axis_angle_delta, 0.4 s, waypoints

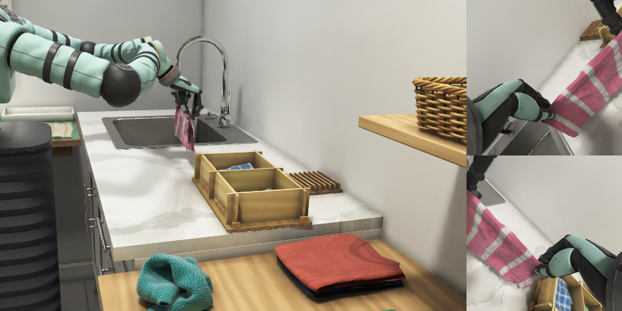R 543 -74 162, 10 -1 -99, 99 -8 10, 0, tips 12 32 106, 17 43 106, 3 43 106. L 558 105 161, 10 -1 -100, -99 11 -10, 0, tips 13 -32 106, 17 -44 106, 4 -43 106. Base. Camera 167 -1450 443, 33 90 -27, 94 -34 3

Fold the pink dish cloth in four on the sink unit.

right position: 1.0 0.0 -2.0; rotation: -0.09 -1.00 0.00 3.7; gripper: 0.0; thumb: 0.2 1.5 -0.5; index: -0.1 -1.1 -0.4; middle: 0.1 -0.5 -0.2
left position: 1.0 0.1 -2.1; rotation: -0.09 -1.00 0.00 3.6; thumb: 0.1 -1.5 -0.5; index: -0.1 1.0 -0.3; middle: 0.0 0.5 -0.2
base: 0.0 0.0 0.0
